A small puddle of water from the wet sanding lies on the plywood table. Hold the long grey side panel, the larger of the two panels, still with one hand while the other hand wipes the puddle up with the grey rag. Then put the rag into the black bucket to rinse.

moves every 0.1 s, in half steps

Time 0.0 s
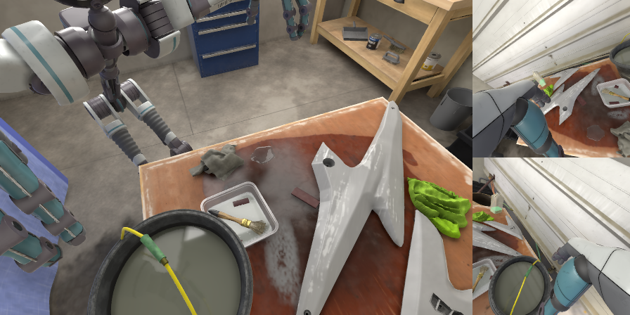C552 R440552276500600500573500432119t521486652i530630654m506630655e311519319 L515567404500600501427499568119t521514652i530370654m506370654e526562522

hold
R493510508499498496500t500503501i500497501m500496500 L504506495500504500500t500497501i500503501m500504500
R481528521499498491500t500507501i500493501m500493500 L511516487500508500500t500493501i500507501m500507500
R465548537499496483500t500510501i500490501m500490500 L519526474500514500500t500490501i500510501m500510500
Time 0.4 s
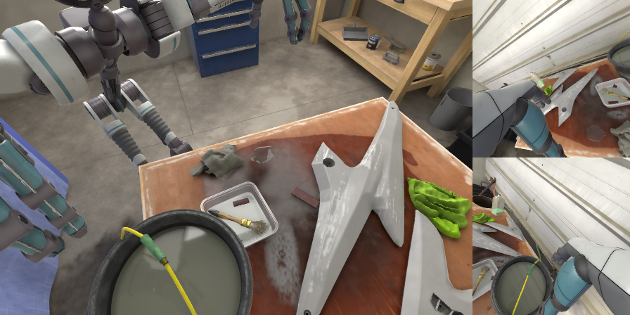C552 R438555279505600499574496433113t521492653i530624655m506625654e307522319 L517569402500600501430499571113t522509653i530376655m506375654e526563522

R454564551499492477500t500511500i500490500m500489500 L525536466500520500500t500489500i500510500m500511500
R450576559500490473500t500510500i500490500m500489500 L532546460500526500500t500490500i500510500m500511500
R449582561500488473500t500504501i500498500m500498500 L535550455500528500500t500490500i500510500m500511500
R455584561500486473500t500515501i500491501m500495500 L537552455498528499500t500489500i500511500m500511500e508528488
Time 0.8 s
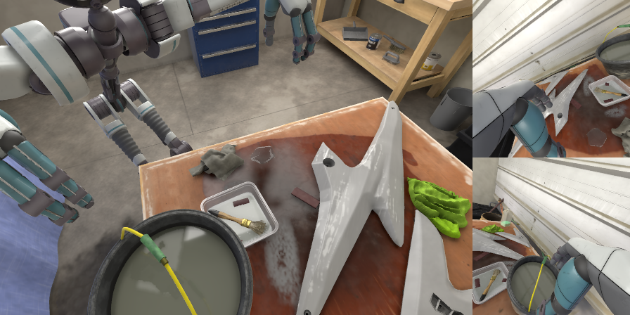C552 R429571292524597499577481439093t521502654i530615655m506616654e285542316 L524578393500600501444499583086t522496653i530389655m506389654e528569520

R458584558500484473500t500502500i500499500m500498500 L537550455498526499500t500488500i500510500m500511500e508526488
R465584558503482472500t500503500i500498500m500498500 L537548457498526499500t500488500i500510500m500511500e507524490
R470586555505480472500t500511500i500492500m500493500 L534548458498526499500t500489500i500511500m500511500e507524483
R478586556504478474500t500497499i500500499m500499500 L536550459500526500500t500490500i500511500m500511500e509524480
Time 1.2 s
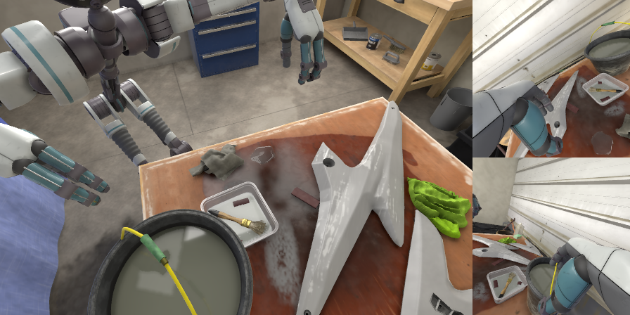C552 R423586303541591503578467447082t521509654i530610655m506612655e270578315 L530587386500600501459499591062t522483653i530401655m506401655e529574517

R489588555504476474500t500495499 L537552457500526500500t500491500i500505500m500505500e510526476
R499588556506472475500t500491499 L538550453498528499500t500498500i500505500m500505500e511524472
R511594556507470477500i500502500 L537554455498528499500t500498500i500504500m500503500
R524588556506468481500 L539552456498528499500t500501500i500502500m500501500
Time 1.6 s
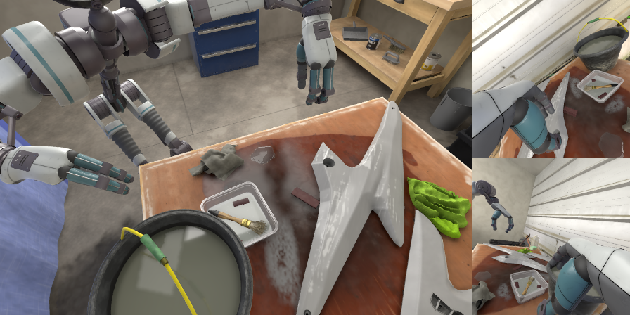C552 R424606317557581517580452463087t521504653i530612654m506612654e264610321 L539599375500600501480499598047t522477653i530409655m506409654e532579511

R543582558504468489500 L539552456500528500500t500491499i500506499m500503499
R551572552502474494500 L536548459500526500500t500499500i500501500m500501500
R548552540500482500500 L530538465498520499500t500497500i500503500m500502500
R540536532501488504500 L522530476498516499500t500502500i500498500m500500501
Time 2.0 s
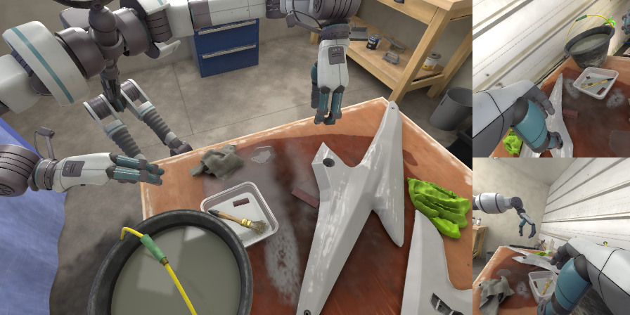C552 R433619327556579527583449476087t521504653i530612655m506612654e267598317 L546609367500600500497500600041t522473653i530412655m506411654e533585502

R535528528500490506500e551346464 L517524478499514497500e503508478
R537528529498492506500e561372467 L517524478500514500500m500499500e502506475
R540528532498494508500e567406467 L518526476500514500500
R542524532497494510500e572442466 L518528476500514500500
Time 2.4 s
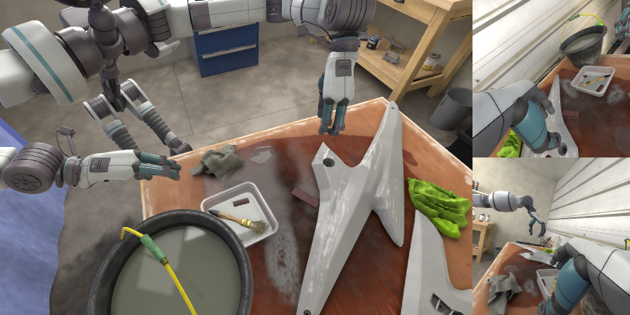C552 R441625334550582528587453482087t521504653i530612655m506612654e279571310 L549614362500600500508500600043t522474653i530410654m506410655e534587497

R542522534496496511500e565470466 L519528479500514500500
R541520536496498511500 L520524477500514500500
R545520542493500515500 L521528475500516500500
R551520546492502518500 L522532469499518497500
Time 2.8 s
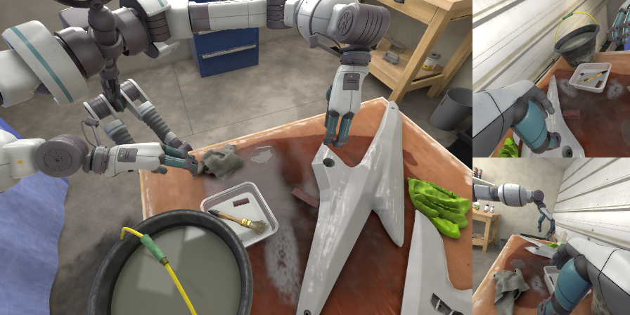C552 R450629342541588526591462485087t521504653i530612655m506612654e294566303 L553619357500600500519500598043t522474653i530410654m506410654e534590490

R557522552489504522500 L527538467498520499500
R561522559488506525500 L532542464500522500500
R563522566485510529500e657448476 L536546461500524500500
R560520569484514531500e664454485 L537552455501526498500e491514422
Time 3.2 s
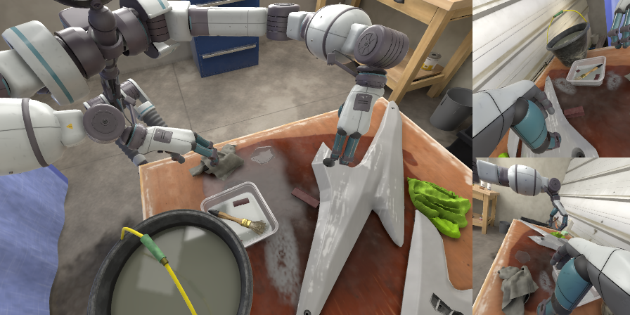C552 R461634354524596515596479482087t521504653i530612655m506612654e322555297 L560629350499600500535500594043t522474653i530410654m506410654e534594478

R554520568484514531500e669464497 L537550455501528498500
R549516564483514528500e665462510 L532544458501526498500
R542516560483512526500e654460524 L528540465501520498500
R534510546487510521500e619478521 L521530475501516498500
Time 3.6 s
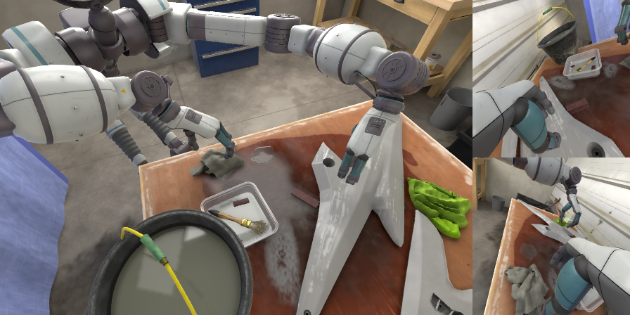C552 R470638366505600503596496474087t521504653i530612655m506612654e356547299 L567638341500600500551500586044t522474653i530410654m506410654e531597460

R522506530491508514500e578498512 L514518483501510498500
R508504513496504507500e537512501
Re511506499 L499500496
L500498500498500499500
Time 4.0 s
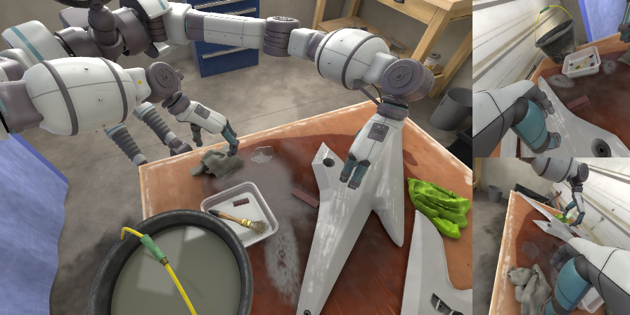C552 R472639369500600500596500471087t521504653i530612655m506612654e367548301 L568640340500600501554499584044t522474653i530410654m506410654e530597455

R499498502
L500500500500500500500
R494498492503498497500e480498498
R465494464510490488500e407490489
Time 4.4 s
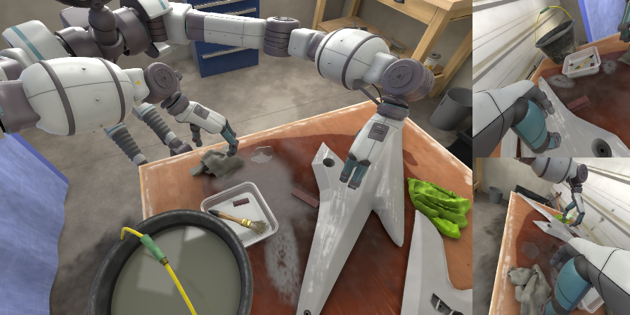C552 R471639368501600501596499472087t521504653i530612655m506612654e365547300 L568640340500600500554500584044t522474653i530410654m506410654e530597455

R435488439517482480500e338486488
R419484430518480476500e310508490
R423484433518482476500e311542492 L496496499
R428488435520486477500 L500502500
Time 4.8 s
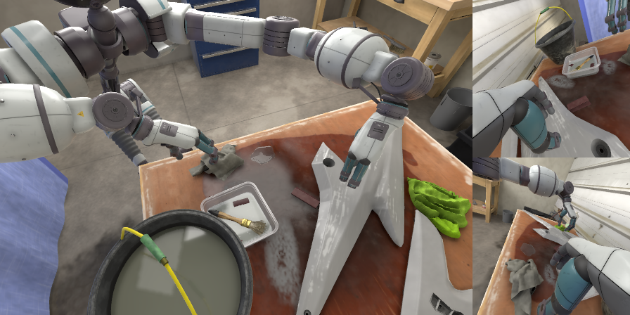C552 R457635355517597515598485485087t521504653i530612655m506612654e330549298 L568639340500600500554500584044t522474653i530410654m506410654e530597455

R429492433520488477500
R428490437518490476500
R433490445516492478500
R442492452515494480500e384576534
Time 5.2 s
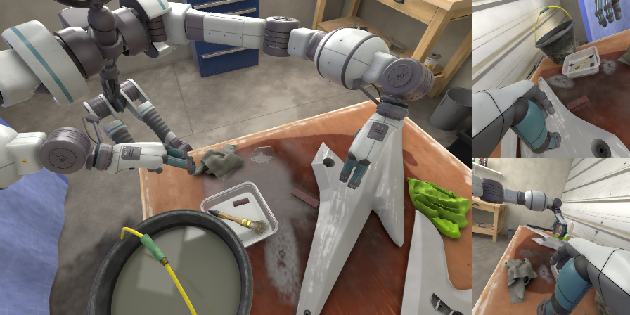C552 R443633343532591528595470489087t521504653i530612655m506612654e296564303 L568639340500600500554500584044t522474653i530410654m506410654e530597455

R444496453516498478500e384594541
R438498451516502476500e384612553
R434496452517504474500
R436498458519508473500 L498498499
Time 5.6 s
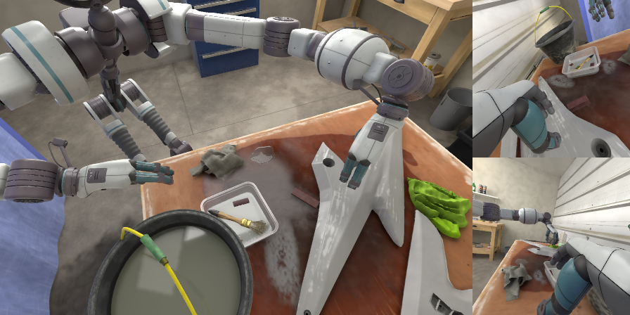C552 R431632334548579537588455483087t521504653i530612655m506612654e272587313 L568640340500600500554500584044t522474653i530410654m506410654e530597455

R441500467520514471500
R453502477517518472500
R462506486517518474500
R475508494514512477500
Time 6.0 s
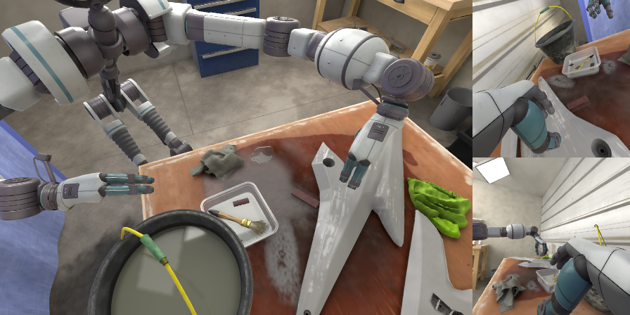C552 R422632329567563540574442466087t521504653i530612655m506612654e256614330 L568639340500600500554500584044t522474653i530410654m506410654e530597455

R488506498510506480500
R500504500505494483500
R510502501502484488500
R521500500498474493500e548552475
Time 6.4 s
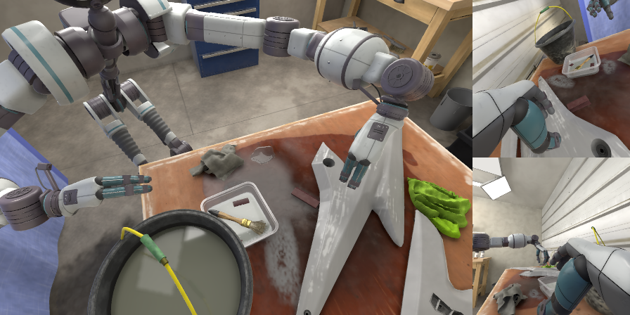C552 R423632330571554546569435469087t521504653i530612655m506612654e257635338 L568639340500600500554500584044t522474653i530410654m506410654e530597455

R527498500492468498500e551506447
R528496503491468503500e548474434
R526496504490474505500e543462438
R525496508489478507500
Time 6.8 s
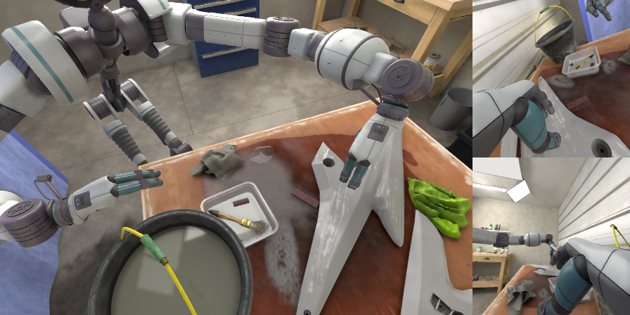C552 R428632331559558556575435488087t521504653i530612655m506612654e267633327 L568640340500600500554500584044t522474653i530410654m506410654e530597455

R526496510489482509500
R528498511490486512500
R527500513490488512500
R529500515490492512500e539478464
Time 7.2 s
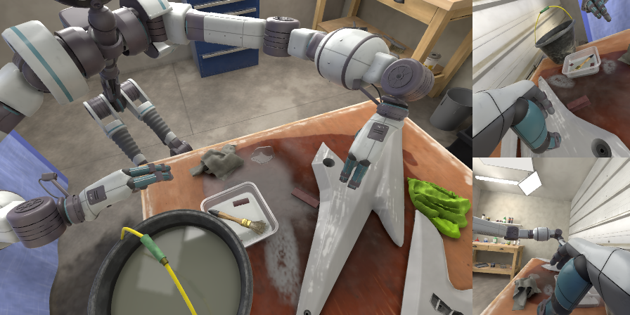C552 R434632334548567557581441502087t521504653i530612655m506612654e276627317 L568640340500600500554500584044t522474653i530410654m506410654e530597455

R531500520488496513500e536476465
R534500524487498515500e540480467
R538500527486500517500
R540502532484504518500
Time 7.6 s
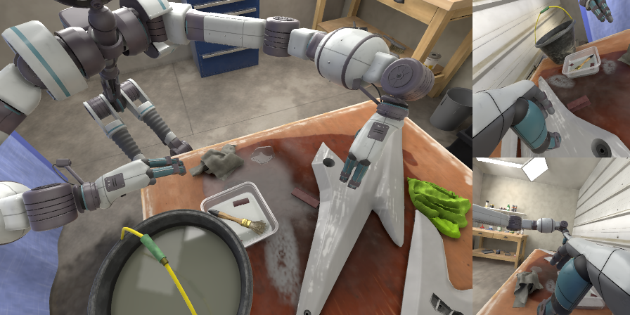C552 R441632339539577551587451508087t521504653i530612655m506612654e285624310 L568639340500600500554500584044t522474653i530410654m506410654e530597455

R544504539483506520500
R549504543483510522500
R554506549479514525500
R555506551478520524500
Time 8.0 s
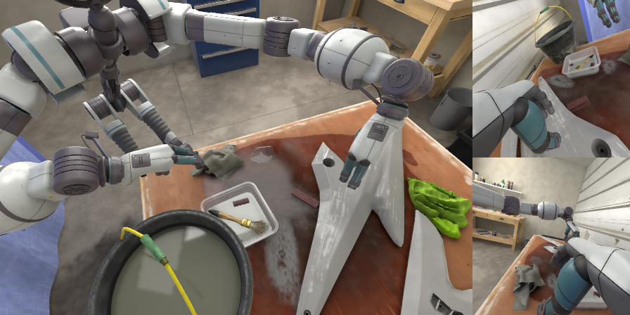C552 R451634348528589537594468507087t521504653i530612655m506612654e301625303 L568640340500600500554500584044t522474653i530410654m506410654e530597455

R554506553478522524500
R554508553480524523500
R553508551480524523500
R553510551480526523500
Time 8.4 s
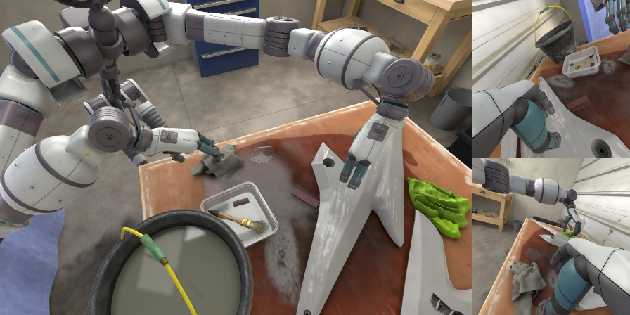C552 R461636358517596520599484494087t521504653i530612655m506612654e327630297 L568640340500600500554500584044t522474653i530410654m506410654e530597455

R551510552480526523500e658500492
R550510554481526521500
R549510551479528521500
R540508544482524517500
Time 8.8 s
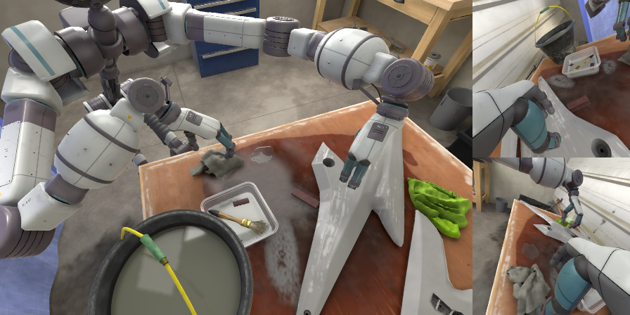C552 R471639368505600505597497475087t521504653i530612655m506612654e360629298 L568640340500600500554500584044t522474653i530410654m506410654e530597455

R521504526
R504502508497504503500
hold
L498498499
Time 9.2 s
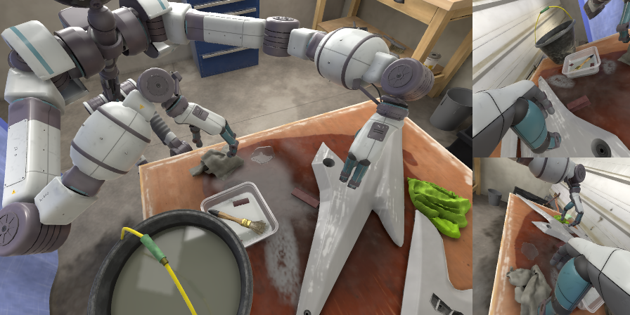C552 R472639369502600502596498472087t521504653i530612655m506612654e370628299 L568639340500600500554500584044t522474653i530410654m506410654e530597455

R501500503
R502502501t500502500i500499500m500499500 L500502500
R503520505499504502500t500505500i500495500m500495500 L495516503
R506544508499510502500t500506500 L492534506497500501500
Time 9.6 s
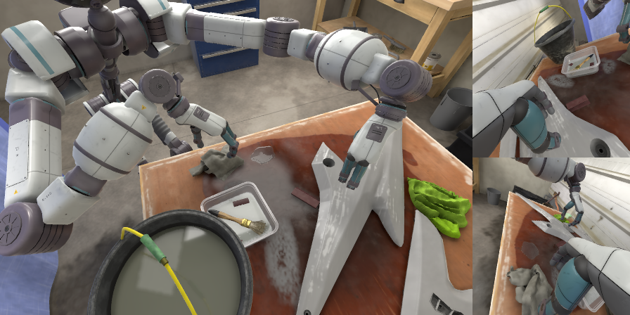C552 R473642370501600502595499470082t522507653i530609655m506609654e370629300 L567641340500600500554500584044t522474653i530410654m506410654e530598456

R510570514497514503500t500505500i500495500m500495500e514532515 L491548510
R510584514497514503500t500505500i500495500m500495500e510538516 L493552510497500503500
R505578510497510501500t500505500i500495500m500495500e500538515 L494542505
R501558504i500495500m500495500e491532510 L496534501
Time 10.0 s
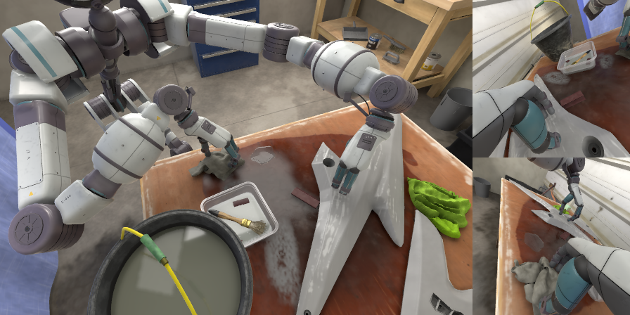C552 R474657372500600500592500462070t522513653i530603655m506603655e372637303 L566651341498600498554502584044t522474653i530410654m506410654e530604460

R500532500t500504500i500495500m500495500e490516505 L496520499
Rt500504500i500495500m500495500 L497518501
Rt500504500i500495500m500495500
Rt500504500i500495500m500495500 L502506501
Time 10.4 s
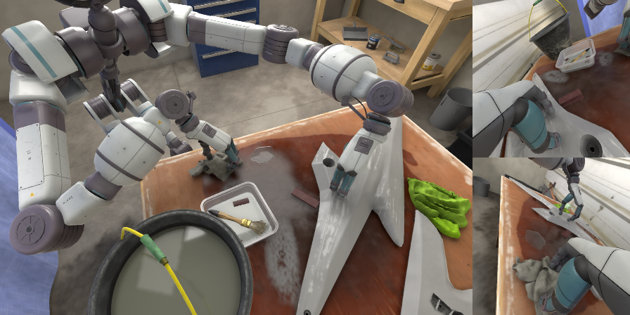C552 R474660372500600500592500462060t522517653i530597655m506597655e371639303 L565654342499600498554502584044t522474653i530410654m506410654e530606460

Rt500504500i500495500m500495500
Rt500504500i500495500m500495500
Rt500504500i500495500m500495500
Rt500504500i500495500m500495500
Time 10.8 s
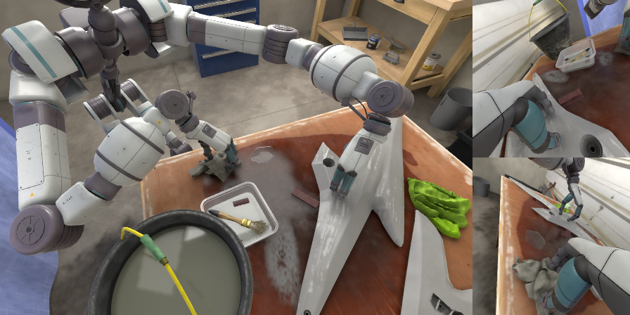C552 R474660372500600500592500462050t522521653i530591655m506591655e371639303 L565654342499600498554502584044t522474653i530410654m506410654e530606460

Rt500504500i500495500m500495500
Rt500504500i500495500m500495500
Rt500504500i500495500m500495500
Rt500505500i500495500m500495500
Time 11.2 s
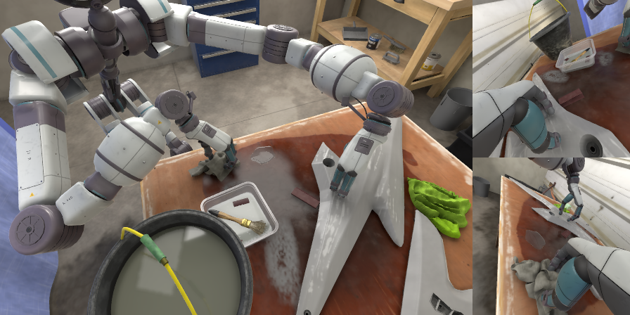C552 R474660372500600500592500462040t522525653i530585655m506585655e371639303 L565654341499600498554502584044t522474653i530410654m506410654e530606460

Rt500505500i500495500m500495500
Rt500505500i500495500m500495500
Rt500505500i500495500m500495500
Rt500505500i500494500m500495500
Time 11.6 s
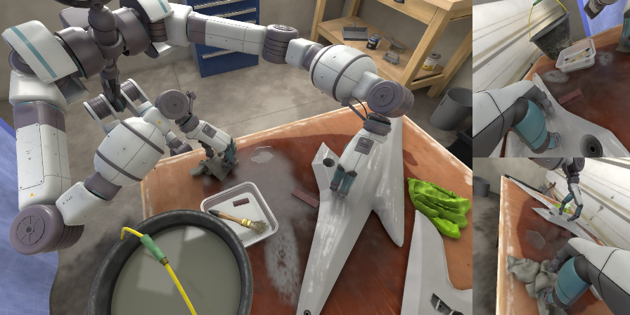C552 R474660372500600500592500462028t522530653i530579655m506579655e371639303 L565654341499600498554502584044t522474653i530410654m506410654e530606460

Rt499505500i500494500m500495500
Rt499506500i500494500m500494500
Rt500506500i500494500m500494500
Rt500506500i500494500m500494500
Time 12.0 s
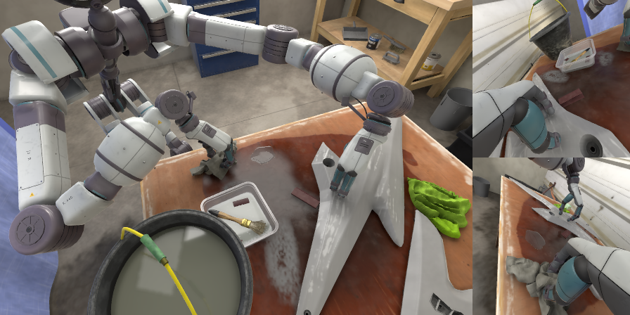C552 R474660372500600500592500462016t521536654i530573655m506572655e371639303 L565654341499600498554502584044t522474653i530410654m506410654e530606460

Rt500506500i500493500m500494500
Rt500507499i500493499m500494499
Rt500507499i500492499m500493499
R500500500t500507499i500493499m500493499
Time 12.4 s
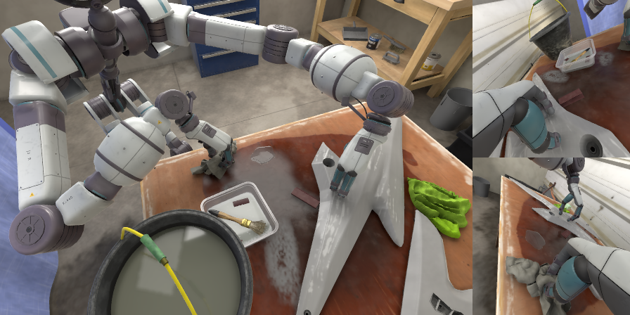C552 R474660372500600500592500462006t521540654i530566655m506567655e371639303 L565654341499600498554502584044t522474653i530410654m506410654e530606460

R502484501i500494499
R504462501m500498499
R518446504t501518495i499488496m500494497
R533440508t503529490i499482492m501490495
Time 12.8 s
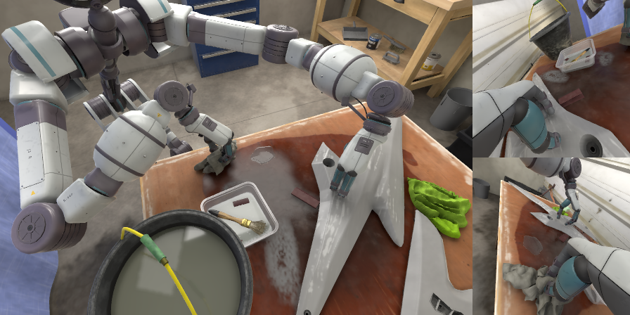C552 R477652373500600500592500462002t521542654i529563655m506564655e374636303 L565654342499600498554502584044t522474653i530410654m506410654e530606460

R541454511t504533487i499478490m501489494
R539470510m501489494e546478506
R525488506
hold
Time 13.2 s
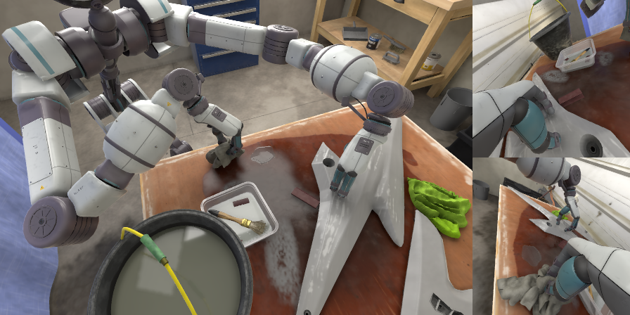C552 R483646374500600500592500462000t521543654i529563655m506563655e384632305 L565654341498600498554502584044t522474653i530410654m506410654e530606460

hold
hold
hold
L500502500
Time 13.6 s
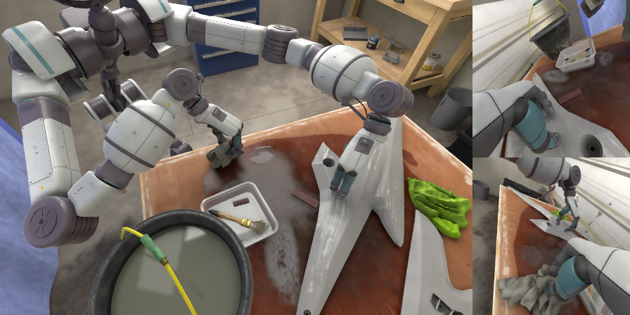C552 R483646374500600500592500462000t521543654i529563655m506563655e384632305 L565654342499600498554502584044t522474653i530410654m506410654e530606460

L500504500
R500498500 L498504499
L500504500
L500504500
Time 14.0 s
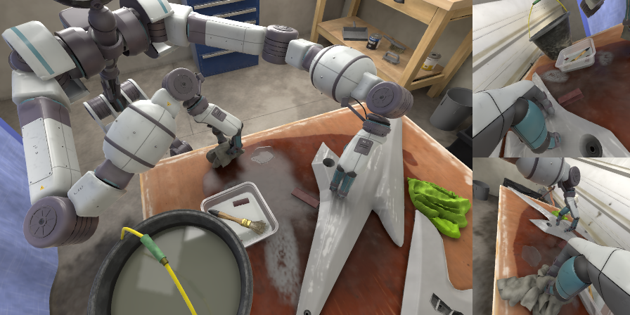C552 R483646374500600500592500462000t521543654i529563655m506563655e384632305 L565655342499600498554502584043t522474653i530410654m506410654e530607460

L500502500
hold
Lt500500501
hold
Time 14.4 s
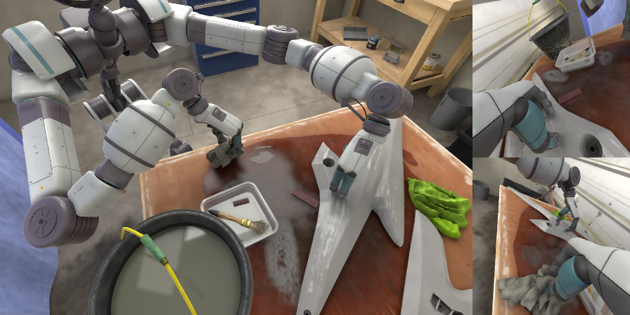C552 R483646374500600500592500462000t521543654i529563655m506563655e384632305 L565655341499600498554502584043t522474653i530410654m506410654e530607460

L500504500
L500506500
L500508500
L500510500
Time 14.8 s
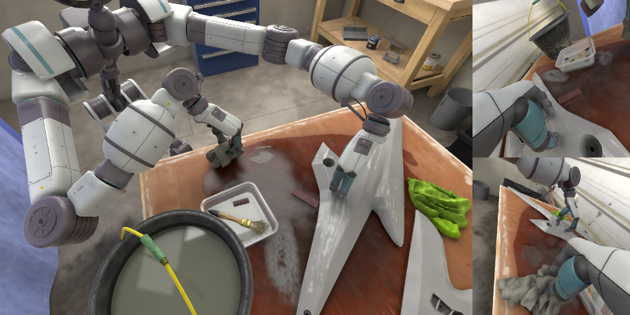C552 R483646375500600500592500462000t521543654i529563655m506563655e384632305 L565655342499600498554502584043t521474654i530410654m506410654e530607460

hold
hold
R522514497 Lt500501500
R544530493
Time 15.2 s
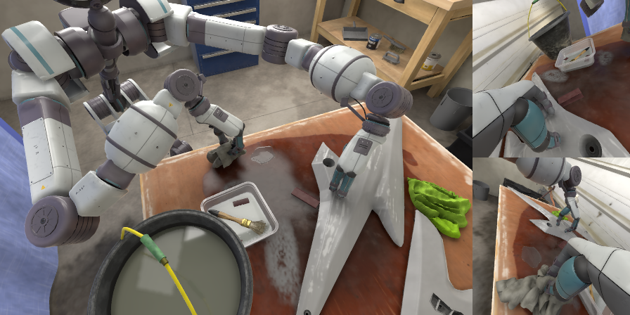C552 R486648374500600500592500462000t521543654i529563655m506563655e385632305 L565655342499600499554502584043t521474654i530410654m506410654e530607460

R568546490
R584554487 L502510501
R591552485e536514524
R589542484e539506523
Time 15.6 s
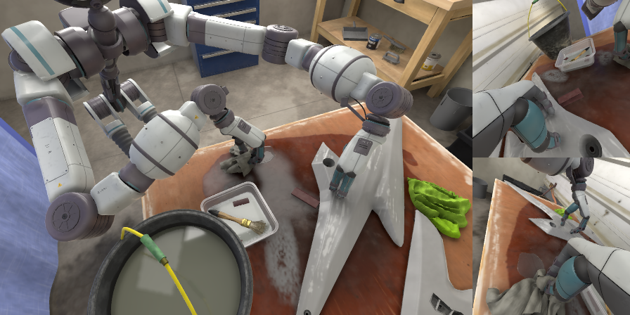C552 R502658372499600500592501462000t521543654i529563655m506563655e391636310 L565655342499600499554502584043t521474653i530410654m506410654e530607460

R584528487e545502525
R582520493e547500525 Lt500501499
R580510505e552496527
R576506520e557496533 Lt501501500
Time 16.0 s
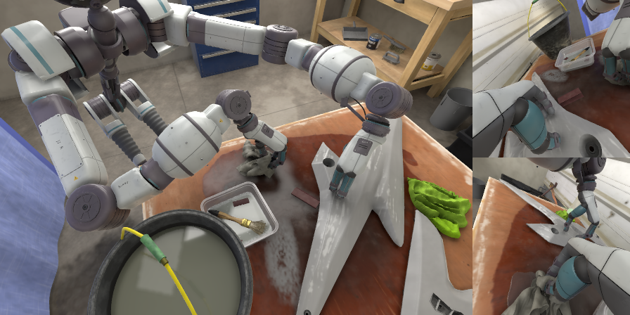C552 R519661372499600500592501462000t521543654i529563655m506563654e401635315 L565655342499600499554502584044t521474652i530410654m506410654e530607460

R562506543e561500540
R548504559e554500540
R524504571e545506537
R501504576e532510531
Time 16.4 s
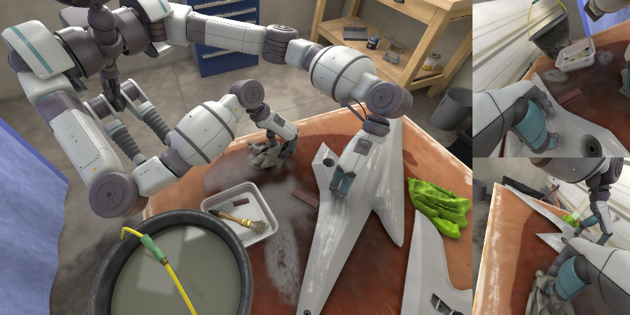C552 R527661384500600500592500462000t521543653i529563655m506563654e413635323 L565655342499600499554502584044t521474653i530410654m506410654e530607460

R475506572e517514520 Lt501500501
R455504561e501514509
R436506543e485518495
R426504522e469518484 L501510498
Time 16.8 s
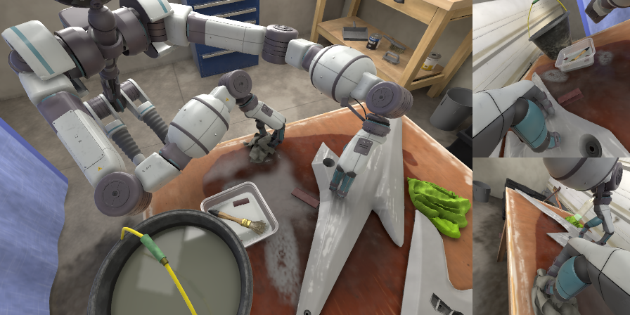C552 R517661394501600500592499462000t521543653i529563655m506563654e414637325 L565655342499600499554502584043t521473653i530410654m506410654e530607460

R424504495e454514473
R428504471e443508463 Lt501501500
R443504448e437502459
R462504433e437498459 Lt501501500
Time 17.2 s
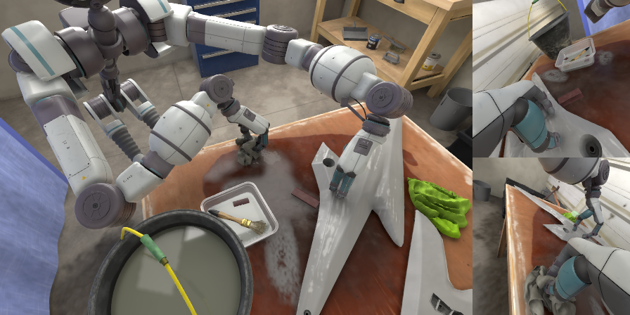C552 R505661389501600500592499462000t521543653i529563655m506563654e403639318 L565655342499600499554502584043t521474653i530410654m506410654e530607459

R488502425e448492465 L502510501
R511504426e464490474
R538502434e487488488
R554502448e509488499
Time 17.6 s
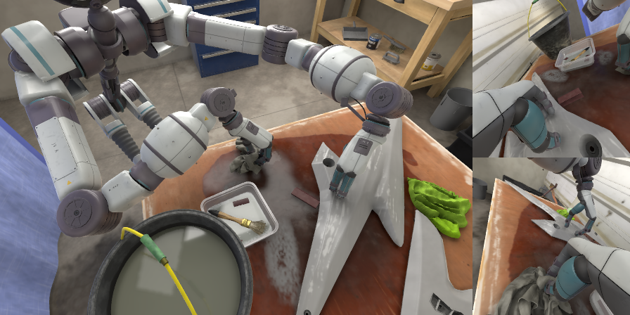C552 R508661374500600500592500462000t521543653i529563655m506563654e396637313 L565655342499600499554502584043t521474653i530410654m506410654e530607460

R569502474e534488513
R575502496
R570502524
R556504547
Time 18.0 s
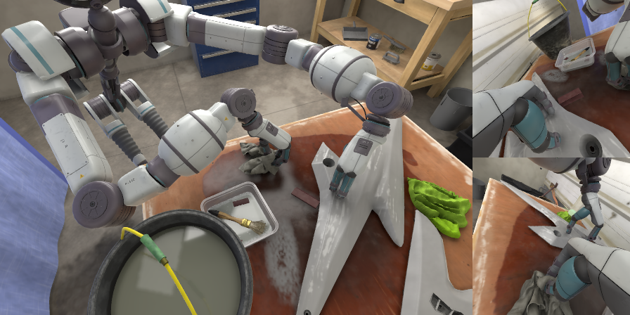C552 R522661375499600500592501462000t521543653i529563655m506563654e405635317 L565655341499600499554502584044t522474653i530410654m506410654e530607460

R531502567
R506502573e536504531
R477502566e516506516 L500510500
R454502552e497510503
